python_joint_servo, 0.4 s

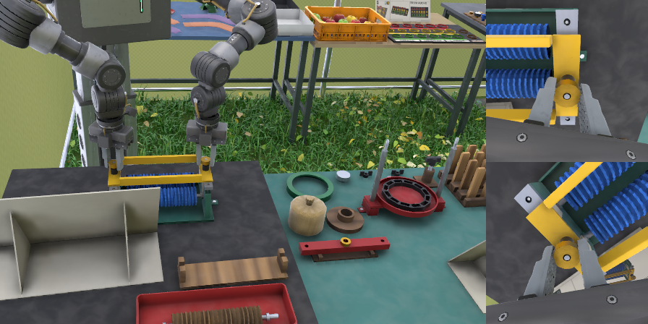R joints 96 12 -127 106 -54 -4 -134, 459 -124 158, 0 0 -100, 70 71 0, 27. L joints 85 14 -108 84 -70 -3 129, 539 123 157, 0 0 -100, 52 85 0, 27. Torso joints 878. Base. Camera 1658 -414 957, -72 43 -54, 47 88 7
right.servo_j([1.671, 0.204, -2.216, 1.851, -0.942, -0.069, -2.344])
right.gripper.move(0.027)
left.servo_j([1.489, 0.243, -1.889, 1.469, -1.223, -0.045, 2.255])
left.gripper.move(0.027)
torso.move(0.878)
base.move(0.000, 0.000, 0.000)

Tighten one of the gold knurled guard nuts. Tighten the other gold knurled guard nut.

right.servo_j([1.610, 0.244, -2.100, 1.845, -1.059, -0.099, -1.450])
right.gripper.move(0.000)
left.servo_j([1.573, 0.215, -2.043, 1.500, -1.099, 0.033, 1.398])
left.gripper.move(0.000)
torso.move(0.875)
